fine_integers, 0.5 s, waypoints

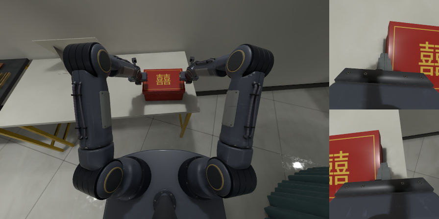R 660 -142 118, 50 8 -87, 6 -100 -5, 0. L 651 159 118, 50 -4 -86, 1 -100 5, 0. Base. Head 0 60. Camera 41 0 779, 50 0 -87, 0 -100 0
66017,-14174,11760,-29697,-648,-7923,0,65116,15926,11789,29896,318,8018,0,0,0,0,3,10448

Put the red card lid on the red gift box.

66021,-13808,10785,-29567,-884,-7904,272,65108,15525,10891,29816,387,8035,584,5,2,0,3,10437
